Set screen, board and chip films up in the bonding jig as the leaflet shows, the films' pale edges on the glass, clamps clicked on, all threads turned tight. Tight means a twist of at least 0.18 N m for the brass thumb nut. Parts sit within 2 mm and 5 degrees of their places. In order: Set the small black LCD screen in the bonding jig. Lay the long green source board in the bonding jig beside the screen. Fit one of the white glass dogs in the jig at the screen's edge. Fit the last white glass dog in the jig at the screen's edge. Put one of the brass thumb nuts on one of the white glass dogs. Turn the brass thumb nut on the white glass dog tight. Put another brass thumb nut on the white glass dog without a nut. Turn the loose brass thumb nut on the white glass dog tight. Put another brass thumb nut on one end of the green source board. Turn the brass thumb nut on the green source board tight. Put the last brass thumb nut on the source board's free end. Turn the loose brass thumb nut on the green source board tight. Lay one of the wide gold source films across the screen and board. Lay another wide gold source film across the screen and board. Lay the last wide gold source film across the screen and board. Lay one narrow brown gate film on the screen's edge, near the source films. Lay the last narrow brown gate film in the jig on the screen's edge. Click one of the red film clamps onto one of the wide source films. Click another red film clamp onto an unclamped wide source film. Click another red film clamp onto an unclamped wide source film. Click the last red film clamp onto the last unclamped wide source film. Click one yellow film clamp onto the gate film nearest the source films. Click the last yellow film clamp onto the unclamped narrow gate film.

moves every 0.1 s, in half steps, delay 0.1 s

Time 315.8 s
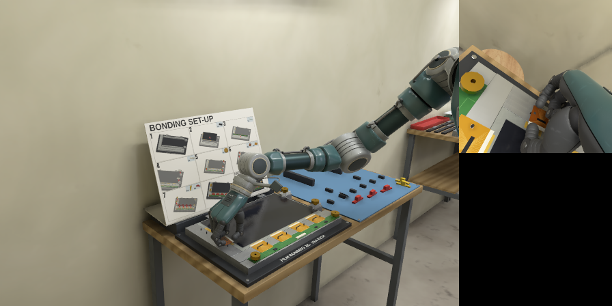C517 R500631473501600499426500433013t517526606i517566608m506544569r490541562l478540556e591581522

R502496496489506487500
R502498498491504491500
R502504498
R504504498498500498500
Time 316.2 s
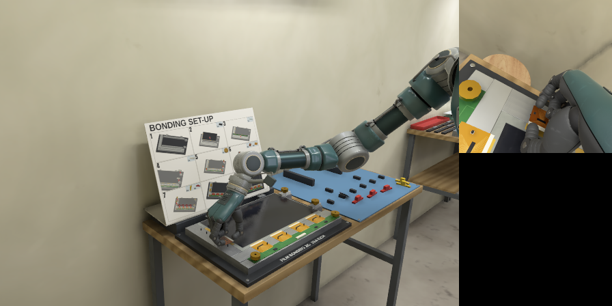C517 R500630472510599491423502436013t517526606i517566608m506544569r490541562l478540556e589580521

hold
R502498500
hold
hold
hold
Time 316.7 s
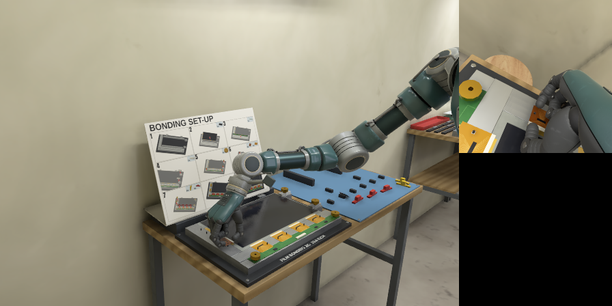C517 R500631472511599490423502436013t517526606i517566608m506544569r490541562l478540556e589580521

hold
R500500498
R502502498
R502504498
hold
R502502498
